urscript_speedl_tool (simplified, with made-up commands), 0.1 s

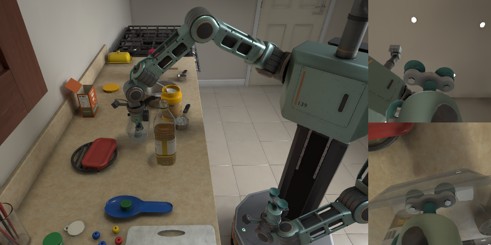R -186 645 843, 0 100 0, -2 0 100, 0. L 303 670 531, 0 -100 -2, 25 1 -97, 40. Camera 719, 0 58 82, 100 0 0

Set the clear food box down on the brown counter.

right: speedl(in_tool([0.000, 0.003, 0.173, 0.00, 0.00, 0.00]), a=5)
right: rq_move(255)
left: speedl(in_tool([0.000, 0.000, 0.000, 0.00, 0.00, 0.00]), a=5)
left: rq_move(0)
